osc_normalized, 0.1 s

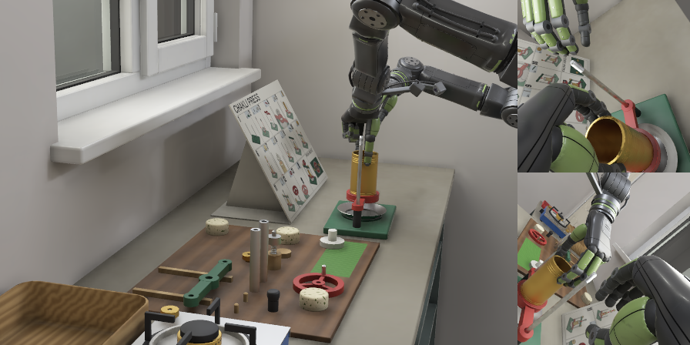R 549 -80 207, 11 58 -80, -15 81 57, 30, tips 15 25 124, 21 69 126, 4 69 125, -12 70 122, -28 72 109. L 487 51 159, 1 0 -100, -61 79 0, 52, tips 15 -12 125, 24 -79 125, 6 -79 125, -10 -43 56, -22 -42 51. Base. Camera -394 1657 588, 57 -78 -25, -80 -60 2

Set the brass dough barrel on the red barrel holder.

[0.000, 0.000, 0.000, 0.000, 0.000, 0.000, 0.37, 0.000, 0.000, 0.000, 0.000, 0.000, 0.000, 0.000, 0.000, 0.000, 0.000, 0.000, 0.000, 0.000, 0.000, 0.000, -0.002, -0.001, 0.000, 0.004, -0.003, -0.112, 0.24, 0.000, 0.000, 0.000, 0.000, 0.000, 0.000, 0.000, 0.000, 0.000, 0.000, 0.000, 0.000, 0.000, 0.000, 0.000, 0.000, 0.000, 0.000]
